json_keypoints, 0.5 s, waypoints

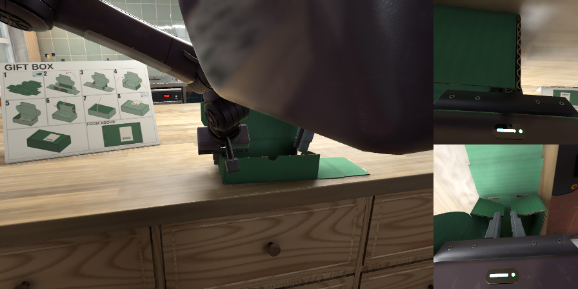R 445 -212 62, 11 20 -97, -97 23 -6, 19. L 518 -28 25, 67 -16 -73, 22 97 -1, 9. Base. Camera -106 181 268, 91 -29 -30, -31 -95 -2
{"right": {"points": [431.5, -235.7, 179.3, 463.7, -216.4, 63.7, 426.3, -207.4, 61.2]}, "left": {"points": [437.6, -9.5, 112.5, 521.1, -13.9, 25.1, 514.5, -42.5, 25.2]}, "base": [0.0, 0.0, 0.000]}

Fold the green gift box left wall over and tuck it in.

{"right": {"points": [430.3, -239.7, 187.9, 463.9, -227.0, 71.0, 420.0, -209.2, 69.9]}, "left": {"points": [437.0, -10.8, 98.3, 522.9, -16.2, 13.6, 517.0, -42.7, 13.6]}, "base": [-0.1, 0.2, 0.000]}
